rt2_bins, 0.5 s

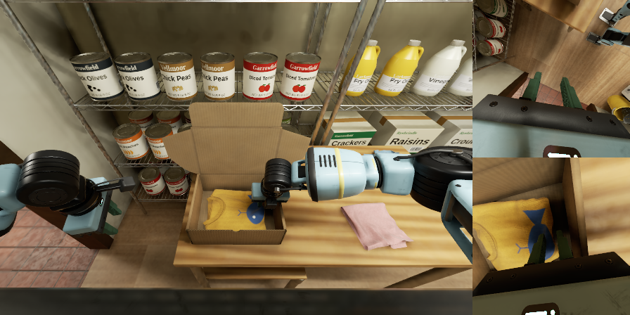R 456 -99 874, 21 4 -98, 1 -100 -4, 22. L 324 311 1003, 14 5 -99, -97 -20 -15, 39. Base. Head 0 44. Camera 105 0 1439, 72 0 -69, 0 -100 0

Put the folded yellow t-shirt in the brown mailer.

0 120 133 170 128 128 128 195 128 128 128 128 128 128 165 128 128 128 128 128
